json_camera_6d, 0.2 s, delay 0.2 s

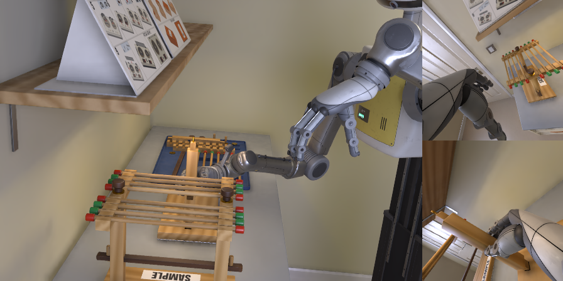R -55 134 1483, -6 29 -95, -100 -3 6, 25, tips 16 34 137, 30 75 139, 9 77 140, -11 80 132. L 214 18 939, -6 95 31, 96 -2 27, 104, tips 9 10 133, 25 -112 135, 6 -113 135, -11 -113 131. Base. Camera 755, 6 -95 -31
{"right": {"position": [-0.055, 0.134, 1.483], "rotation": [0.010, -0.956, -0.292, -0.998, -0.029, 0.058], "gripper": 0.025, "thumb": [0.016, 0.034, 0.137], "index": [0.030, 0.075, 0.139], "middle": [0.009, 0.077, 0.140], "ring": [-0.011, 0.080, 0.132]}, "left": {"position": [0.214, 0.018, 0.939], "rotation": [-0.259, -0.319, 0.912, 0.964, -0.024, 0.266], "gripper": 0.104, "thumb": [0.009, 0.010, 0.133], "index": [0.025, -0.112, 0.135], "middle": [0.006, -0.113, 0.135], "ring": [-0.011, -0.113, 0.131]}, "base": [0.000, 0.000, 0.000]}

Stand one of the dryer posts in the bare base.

{"right": {"position": [-0.056, 0.140, 1.485], "rotation": [0.010, -0.957, -0.291, -0.998, -0.028, 0.058], "gripper": 0.010, "thumb": [0.022, 0.067, 0.126], "index": [0.028, 0.062, 0.137], "middle": [0.007, 0.060, 0.134], "ring": [-0.011, 0.080, 0.132]}, "left": {"position": [0.214, 0.018, 0.939], "rotation": [-0.259, -0.317, 0.912, 0.964, -0.023, 0.266], "gripper": 0.104, "thumb": [0.009, 0.010, 0.133], "index": [0.025, -0.112, 0.135], "middle": [0.006, -0.113, 0.135], "ring": [-0.011, -0.113, 0.131]}, "base": [0.000, 0.000, 0.000]}
